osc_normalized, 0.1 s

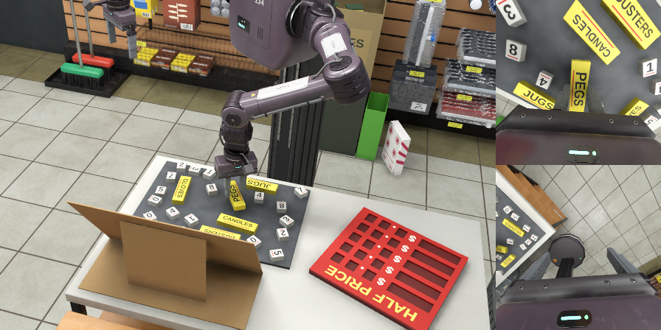R 463 -202 331, 0 0 -100, 0 -100 0, 110. L 395 264 53, 0 0 -100, 92 -39 0, 31. Base. Camera 1156 1171 1084, -52 -59 -62, -77 63 5

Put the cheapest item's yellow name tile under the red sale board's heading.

[-0.001, -0.002, 0.000, 0.000, 0.000, 0.000, -1.00, -0.017, 0.095, 0.023, 0.002, 0.001, 0.024, 0.62, 0.000, 0.000, 0.000]
